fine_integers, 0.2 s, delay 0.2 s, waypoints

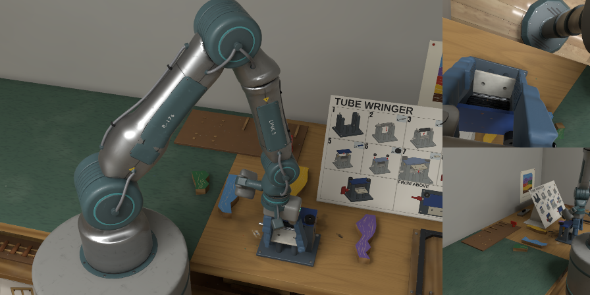R 329 -228 70, -3 6 -100, -25 96 7, 70. Base. Camera -662 -733 1238, 66 43 -62, 52 -85 -3
32943,-22801,6996,4017,-30961,-1020,7036,0,0,0

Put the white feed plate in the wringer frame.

33299,-22775,6035,4001,-30956,-1042,6040,83,-48,1
